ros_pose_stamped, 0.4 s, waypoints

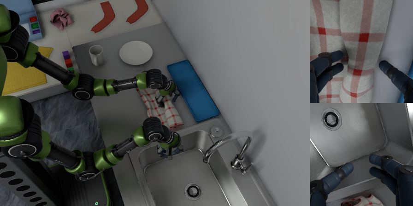R 582 -272 91, 0 0 -100, -96 29 0, 25, tips 0 -21 145, 12 21 147, -12 20 147. L 693 36 24, 0 0 -100, 100 1 0, 58, tips 0 38 145, 12 -37 147, -12 -37 147. Base. Camera 335 -793 1334, 18 53 -83, 94 -34 -1
right_pose: {position: {x: 0.5823, y: -0.2716, z: 0.0914}, orientation: {x: 0.595, y: -0.804, z: -0.002, w: 0.000}}
right_gripper: {position: 0.0248}
right_thumb: {thumb_x: 0.0000, thumb_y: -0.0214, thumb_z: 0.1454}
right_index: {index_x: 0.0115, index_y: 0.0205, index_z: 0.1468}
right_middle: {middle_x: -0.0115, middle_y: 0.0204, middle_z: 0.1467}
left_pose: {position: {x: 0.6929, y: 0.0358, z: 0.0238}, orientation: {x: 0.705, y: 0.709, z: 0.000, w: 0.000}}
left_gripper: {position: 0.0584}
left_thumb: {thumb_x: 0.0000, thumb_y: 0.0383, thumb_z: 0.1453}
left_index: {index_x: 0.0115, index_y: -0.0373, index_z: 0.1468}
left_middle: {middle_x: -0.0115, middle_y: -0.0371, middle_z: 0.1469}
base: {forward: 0.0000, left: 0.0000, turn_left: 0.000}

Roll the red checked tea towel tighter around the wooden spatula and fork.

right_pose: {position: {x: 0.5798, y: -0.2492, z: 0.0874}, orientation: {x: 0.610, y: -0.793, z: -0.002, w: 0.000}}
right_gripper: {position: 0.0266}
right_thumb: {thumb_x: 0.0000, thumb_y: -0.0219, thumb_z: 0.1458}
right_index: {index_x: 0.0115, index_y: 0.0215, index_z: 0.1468}
right_middle: {middle_x: -0.0115, middle_y: 0.0209, middle_z: 0.1465}
left_pose: {position: {x: 0.6914, y: 0.0365, z: 0.0460}, orientation: {x: 0.705, y: 0.709, z: 0.000, w: 0.000}}
left_gripper: {position: 0.0533}
left_thumb: {thumb_x: 0.0000, thumb_y: 0.0343, thumb_z: 0.1448}
left_index: {index_x: 0.0115, index_y: -0.0338, index_z: 0.1463}
left_middle: {middle_x: -0.0115, middle_y: -0.0336, middle_z: 0.1464}
base: {forward: 0.0000, left: -0.0001, turn_left: 0.000}
